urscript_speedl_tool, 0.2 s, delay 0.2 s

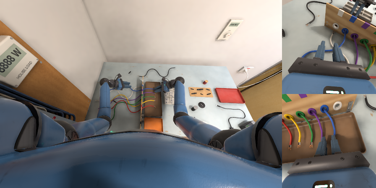R 143 766 447, -73 68 4, 6 0 100, 18. L -111 737 483, 77 57 27, 34 0 -94, 28. Base. Camera 798, 0 88 47, 100 0 0

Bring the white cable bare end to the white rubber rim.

speedl(in_tool([0.020, 0.004, -0.113, 0.00, 0.00, 0.00]), a=5) # right
rq_move(116) # right
speedl(in_tool([0.000, 0.000, 0.000, 0.00, 0.00, 0.00]), a=5) # left
rq_move(179) # left
set_base([0.000, 0.000, 0.00])
